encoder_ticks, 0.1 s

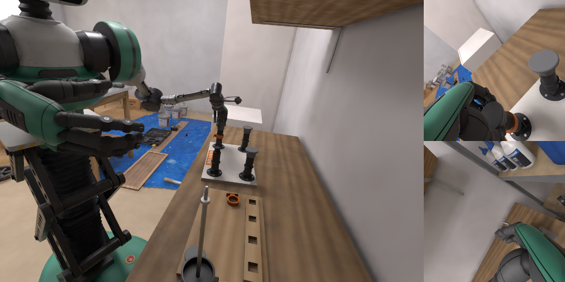R joints 17 16 -4 134 51 -71 94, 459 -52 410, 17 99 -3, 91 -17 -39, 96, tips 15 -12 123, 21 106 124, 4 106 125, -13 107 122, -28 104 102. L joints -23 37 43 113 9 -105 79, 228 628 139, 0 0 -100, 29 -96 0, 33, tips 15 -24 124, 21 -71 125, 4 -71 125, -12 -66 122, -28 -68 109. Torso joints 316. Base. Camera 748 -215 503, -51 75 -42, 80 59 9
2246,2228,2004,3571,2624,1239,3122,96,15,-12,123,21,106,124,4,106,125,-13,107,122,-28,104,102,1783,2464,2539,3335,2145,854,2944,33,15,-24,124,21,-71,125,4,-71,125,-12,-66,122,-28,-68,109,316,0,0,2048

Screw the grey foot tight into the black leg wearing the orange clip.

2245,2228,2004,3571,2624,1239,3122,96,15,-12,123,21,106,124,4,106,125,-13,107,122,-28,104,102,1749,2461,2554,3351,2168,896,2910,17,16,-40,120,21,-59,123,4,-65,123,-12,-67,122,-28,-69,109,316,0,0,2048
